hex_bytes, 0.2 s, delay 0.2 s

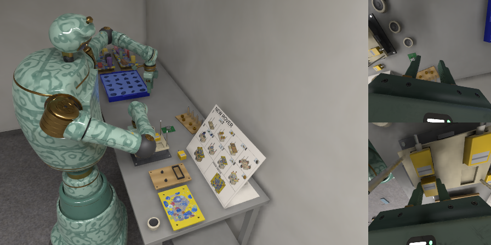R -163 930 1035, 6 99 -13, 92 -1 40, 33. L -149 783 1372, 1 100 0, 13 0 99, 45. Base. Camera 1008, 4 59 80, 100 -6 0

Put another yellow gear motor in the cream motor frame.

80180080880280E80090C80080080080080080097D800800800
